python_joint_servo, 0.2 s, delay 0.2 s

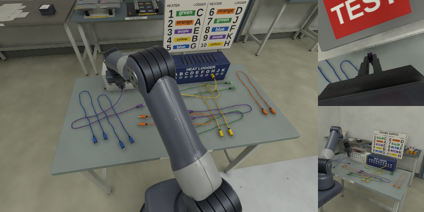R joints -24 55 54 -8 55 27, 662 259 66, 30 0 -95, 1 -100 0, 13. Torso joints 447. Base. Head -9 50. Camera 17 161 648, 63 -11 -77, -15 -99 1
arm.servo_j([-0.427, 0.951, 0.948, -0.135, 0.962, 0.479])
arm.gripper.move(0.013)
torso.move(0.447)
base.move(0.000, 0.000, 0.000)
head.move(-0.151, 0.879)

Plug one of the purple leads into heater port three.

arm.servo_j([-0.419, 0.977, 0.901, -0.130, 0.982, 0.467])
arm.gripper.move(0.000)
